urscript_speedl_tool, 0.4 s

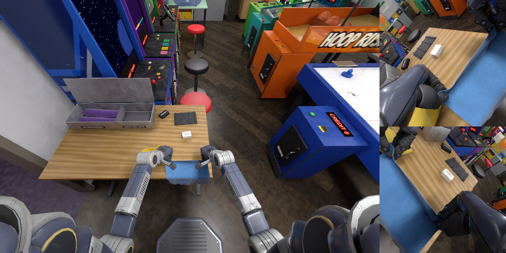R 86 764 356, 1 100 -2, -37 2 93, 0, tips 15 37 125, 22 49 125, 5 47 126, -12 47 122, -28 49 110. L -117 764 355, 1 100 -2, -37 -2 -93, 0, tips 14 -42 124, 17 -53 126, 4 -47 125, -12 -47 122, -27 -60 109. Base. Head 0 52. Camera 834, 0 79 61, 100 0 0

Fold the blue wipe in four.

speedl(in_tool([-0.038, 0.095, -0.003, 0.05, 0.01, 0.00]), a=5) # right
rq_move(255) # right
set_thumb([0.000, 0.000, 0.000]) # right
set_index([0.000, 0.000, 0.000]) # right
set_middle([0.000, 0.000, 0.000]) # right
set_ring([0.000, 0.000, 0.000]) # right
set_little([0.000, 0.000, 0.000]) # right
speedl(in_tool([-0.038, -0.094, 0.000, -0.05, 0.00, 0.00]), a=5) # left
rq_move(255) # left
set_thumb([0.000, 0.000, 0.000]) # left
set_index([0.000, 0.000, 0.000]) # left
set_middle([0.000, 0.000, 0.000]) # left
set_ring([0.000, 0.000, 0.000]) # left
set_little([0.000, 0.000, 0.000]) # left
set_base([0.000, 0.000, 0.000])
set_head([0.00, 0.00])
